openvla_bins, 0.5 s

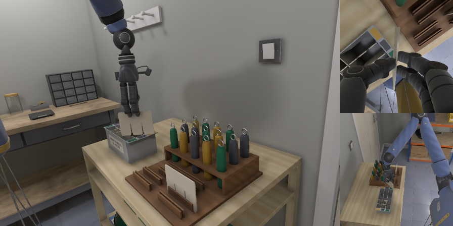R -138 -7 804, 10 97 21, -7 22 -97, 0, tips 0 -11 175, 15 9 177, -15 8 178. Base. Camera 432, -10 -95 -28

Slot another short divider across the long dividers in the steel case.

110 119 167 119 59 108 0 128 128 128 128 128 128 128 128 128 128 128 128
